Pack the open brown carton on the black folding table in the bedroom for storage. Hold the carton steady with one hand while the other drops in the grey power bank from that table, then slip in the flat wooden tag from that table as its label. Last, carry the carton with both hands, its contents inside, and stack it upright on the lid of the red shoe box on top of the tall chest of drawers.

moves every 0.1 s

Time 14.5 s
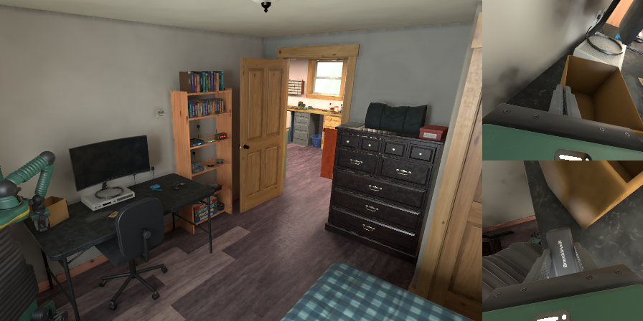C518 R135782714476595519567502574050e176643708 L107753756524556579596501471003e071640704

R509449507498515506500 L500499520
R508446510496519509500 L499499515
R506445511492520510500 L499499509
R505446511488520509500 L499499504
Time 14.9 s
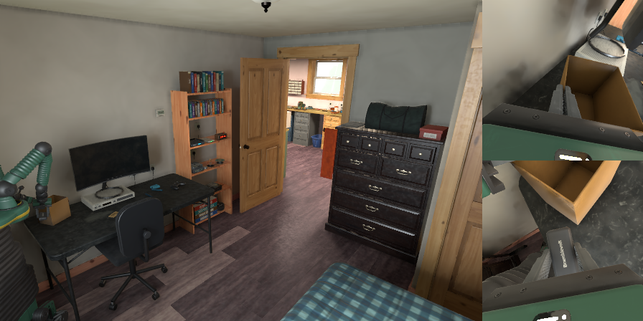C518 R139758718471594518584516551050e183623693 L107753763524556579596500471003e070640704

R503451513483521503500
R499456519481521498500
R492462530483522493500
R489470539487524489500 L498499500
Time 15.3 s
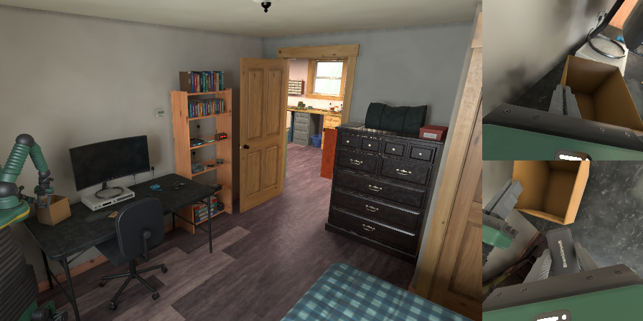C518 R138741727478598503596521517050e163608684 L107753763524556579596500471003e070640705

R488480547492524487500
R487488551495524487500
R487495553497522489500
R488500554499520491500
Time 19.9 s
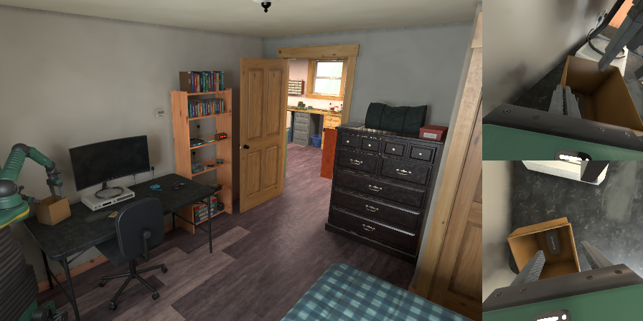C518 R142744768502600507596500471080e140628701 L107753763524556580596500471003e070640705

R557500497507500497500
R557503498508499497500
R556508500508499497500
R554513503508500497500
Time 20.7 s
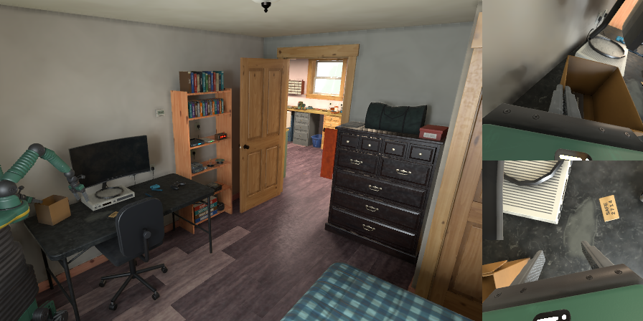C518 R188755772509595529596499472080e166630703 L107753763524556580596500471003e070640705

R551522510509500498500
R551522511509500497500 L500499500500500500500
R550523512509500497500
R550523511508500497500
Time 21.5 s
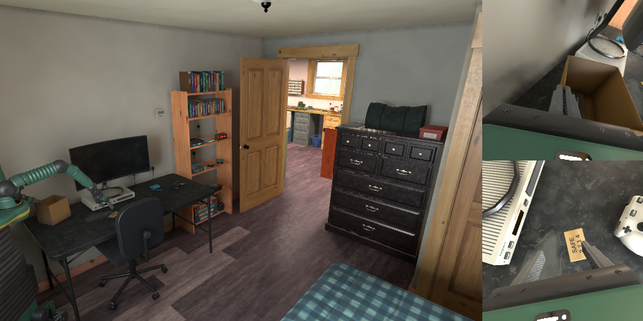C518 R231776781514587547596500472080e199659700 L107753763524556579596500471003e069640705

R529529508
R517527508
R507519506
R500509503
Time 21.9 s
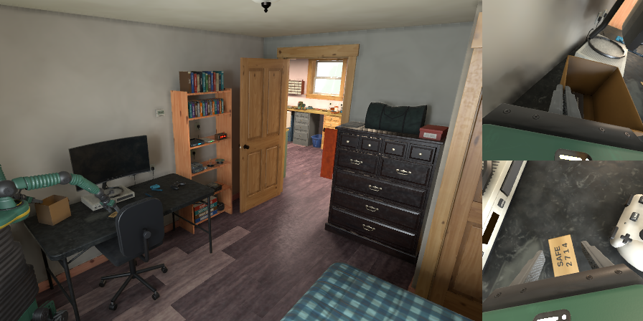C518 R240787784514587547596500472080e202677699 L107753763524556579596500471003e069640705

R498502501
hold
hold
hold
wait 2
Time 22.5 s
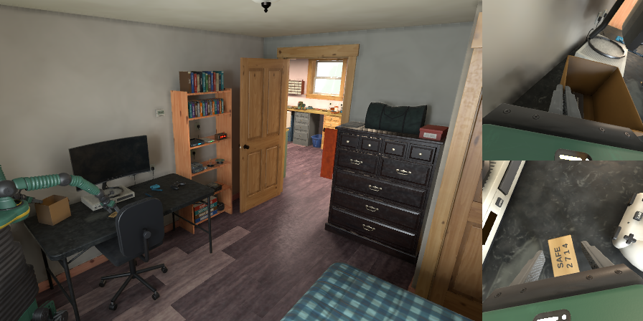C518 R240788785514587548596500472080e201679699 L107753763524556579596500471003e069640705

R498497499
hold
hold
hold
R499499500
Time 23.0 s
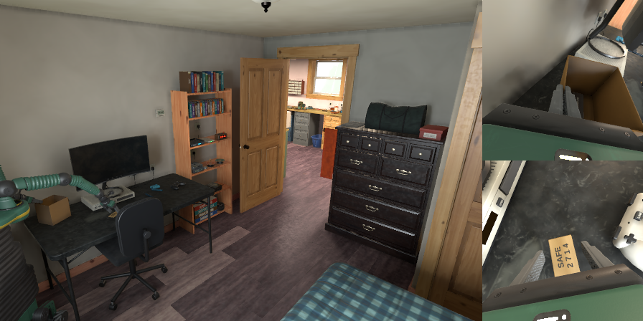C518 R240788785514587548596500472080e201679699 L107753763524556579596500471003e069640705

R499500501
R499502502500499500500
R499502502
R499502501
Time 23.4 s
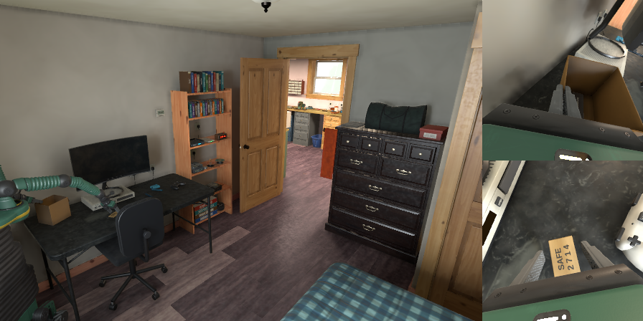C518 R240790786513587548596500473080e200682699 L107753763524556579596500471003e069640705

R499501500
R499502499
R499502499
R499502499
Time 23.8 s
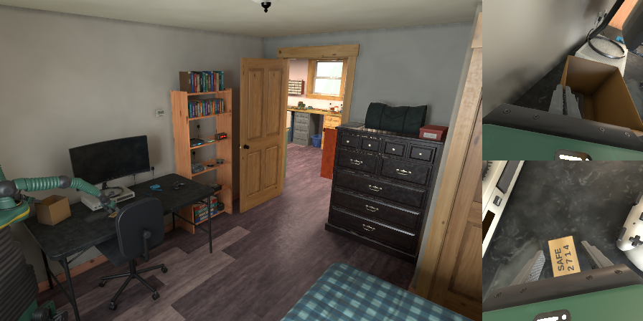C518 R240791787514587548596500473080e200684699 L107753763524556580596500471003e069640705

R499498499
hold
hold
hold
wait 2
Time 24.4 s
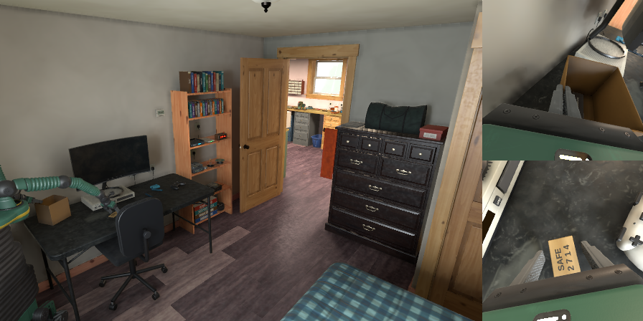C518 R240791786513587548596500473080e200684699 L107753763524556580596500471003e069640705

R499498499501500500492
hold
R499498499500500500492
hold
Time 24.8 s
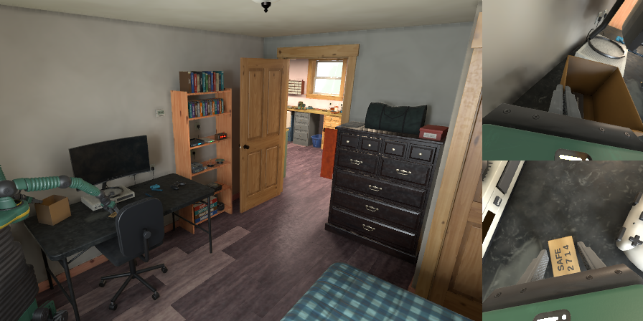C518 R240791786513587548596500473064e200683699 L107753763524556580596500471003e069640705

R499498500500499500492
hold
R499498499500500499492
hold
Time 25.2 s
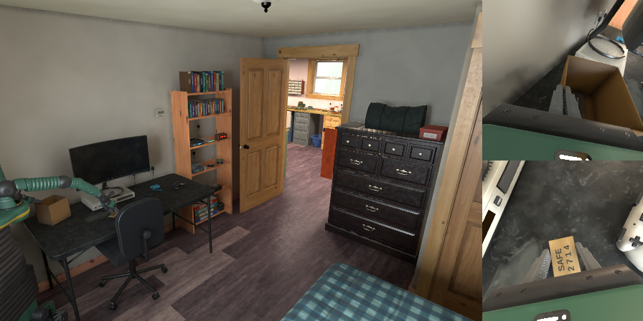C518 R240791787514587548596499473054e200684699 L107753763524556580596500471003e069640705

R499498499500500500500
hold
R499496499500500500492
R499490499
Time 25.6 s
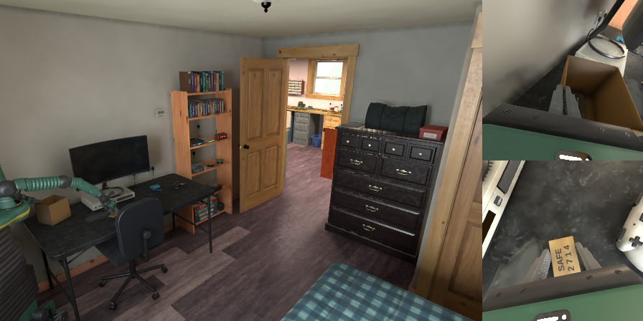C518 R240790787513587548596500473054e200683699 L107753763524556580596500471003e069640705

R499481499
R499471498
R499467499
R499470499
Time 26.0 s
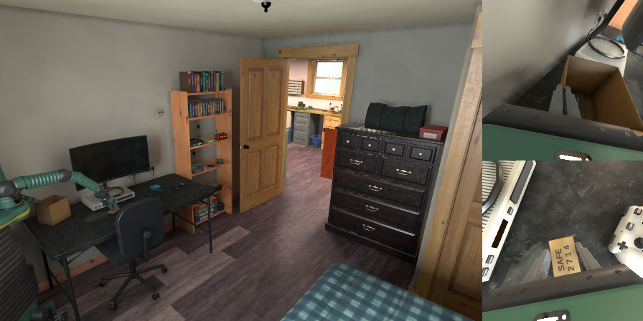C518 R240779787514587548596500473054e201672700 L107753763524556580596500471003e069640705

R499479499
R499489499
hold
hold
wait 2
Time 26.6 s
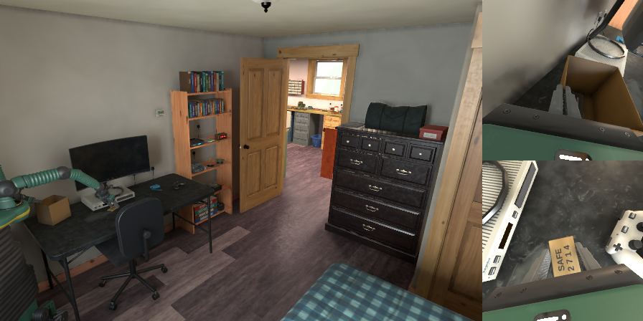C518 R240776787513587548596500473054e202667700 L107753763524556580596500471003e069640705

R486491495499500501500
R471484491496500501500
R459477488494500501500
R452475487492501502500
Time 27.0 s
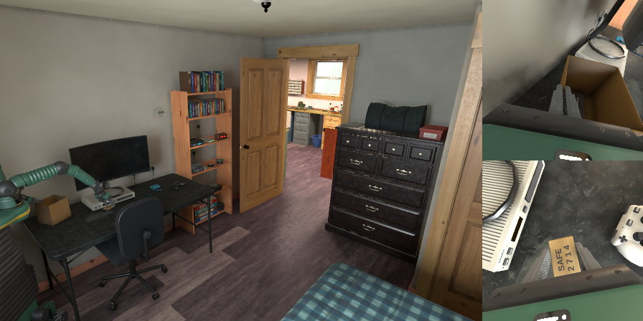C518 R230771784513589544596500474054e197656702 L107753763524555580596500471003e069640705

R449473486492501503500
R448473485492500503500
R448473484491500503500
R448473485491501502500
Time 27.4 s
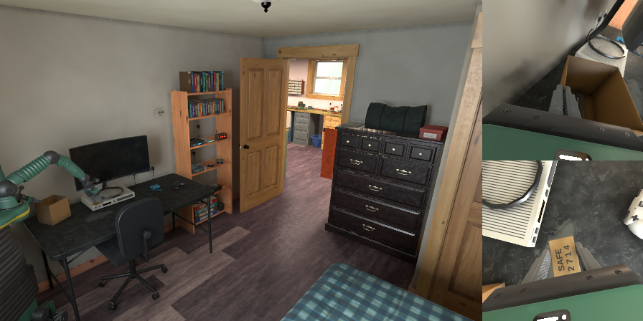C518 R209760778510593535596500473054e183639703 L107753763524555580596500471003e069640705

R447473486492501502500
R447473486492500503500
R447474486491500503500
R446476488491500503500
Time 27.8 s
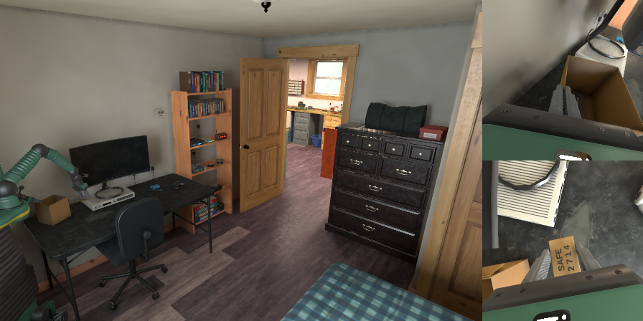C518 R188750772507597524596500472054e167628702 L107753763524555580596500471003e070640705

R445478490492501502500
R444479492492501502500
R444482494492500502500
R443485497492500503500
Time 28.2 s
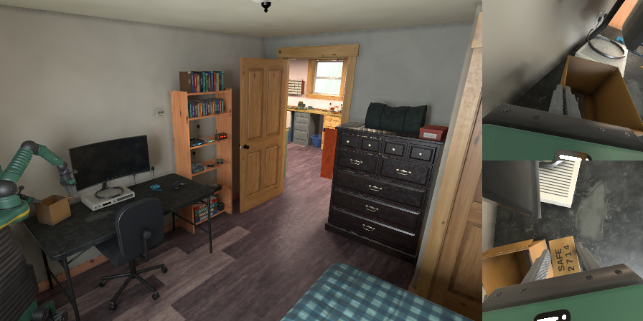C518 R165742768504599513596500471054e154623700 L107753763524555580596500471003e070640705

R443490501492500503500
R443495503493500502500
R444501503494500502500
R447505503496500502500
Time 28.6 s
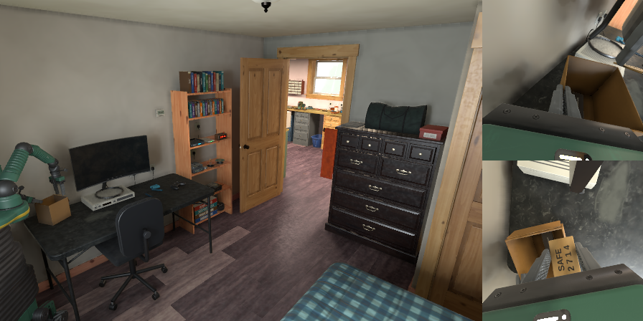C518 R142740769501600502596500471054e143627702 L107753763524555580596500471003e070640705

R457516501
R468527499
R482540499
R493548499
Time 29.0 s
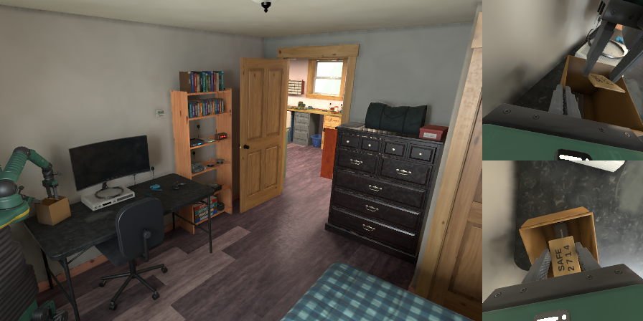C518 R128751769500600500596500471054e136637706 L107753763524555580596500471003e070640705

R499552499
R501551499
R501544499
R501535499
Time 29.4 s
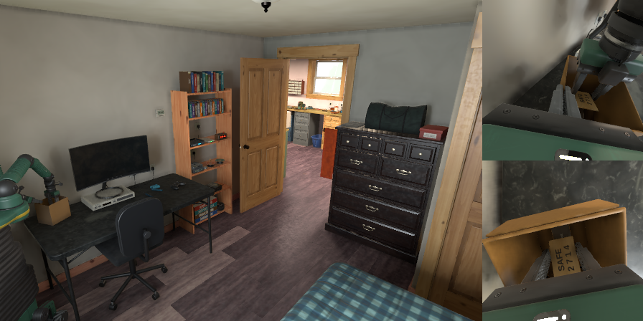C518 R127773769500600500596500471054e135651711 L107753763524555580596500471003e070640705

R500522500
R500511499
R500503499
hold
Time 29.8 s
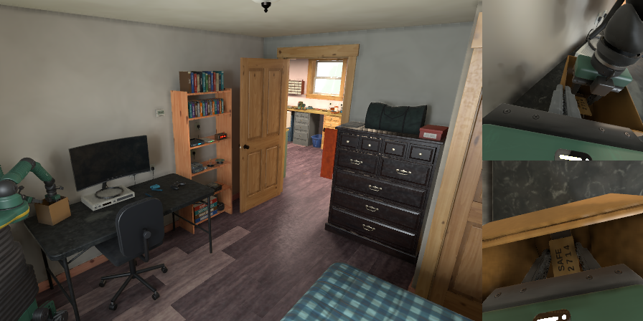C518 R127779769500600501596500471054e135657712 L107753763524555580596500471003e070640705

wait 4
R501499500
hold
R501499499
hold
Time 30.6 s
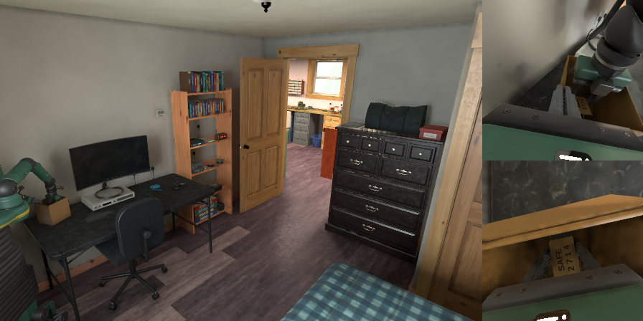C518 R128780769500600501596500471054e136657712 L107753763524555580596500471003e070640705

hold
R500498499500500500514
hold
hold
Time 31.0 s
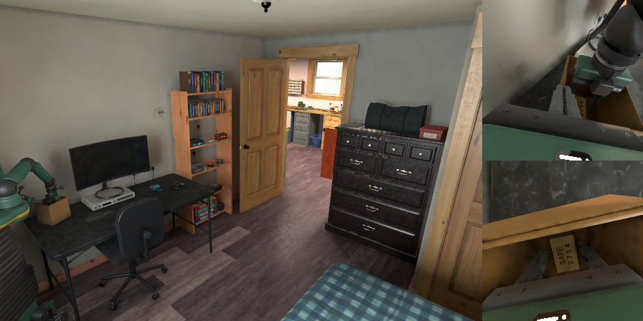C518 R128779769500600501596500471068e136657712 L107753763524555580596500471003e070640705

hold
R500496499
R500484499499501500500
R499468499
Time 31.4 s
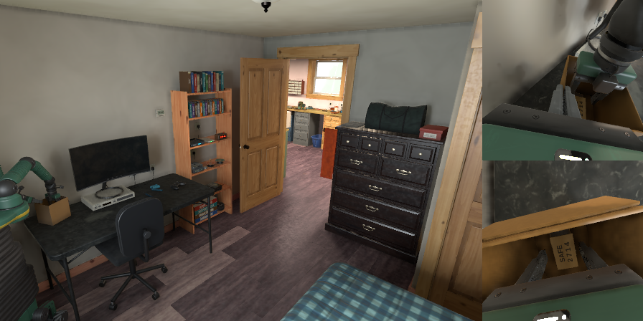C518 R128775769500600500596500470068e136655712 L107753763524555580596500471003e070640705

R499455500
R500447499500500500492
R502445497500500499500
R503447494501500499500
